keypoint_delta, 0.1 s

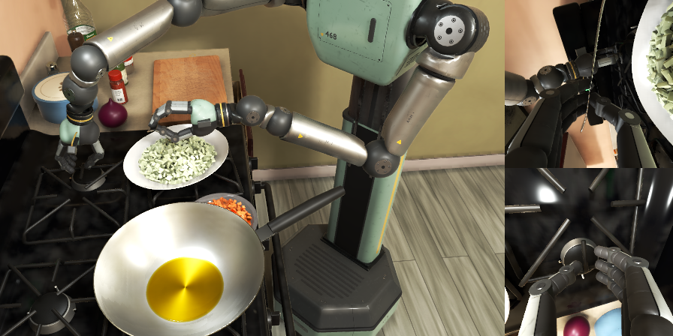R -457 767 890, -27 96 1, -96 -26 -14, 19, tips 0 -20 145, 23 17 146, 0 17 146, -23 18 146. L -241 654 902, -99 6 -14, 10 95 -28, 0, tips 0 8 144, 23 -6 146, 0 -6 146, -23 -8 146. Camera 840, -1 66 75, 100 1 0

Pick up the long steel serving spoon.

R500500501504502501496499500t500500500i500500500m500500500r500500500 L500500501499500500499500500t500474484i500513493m500513494r500517492
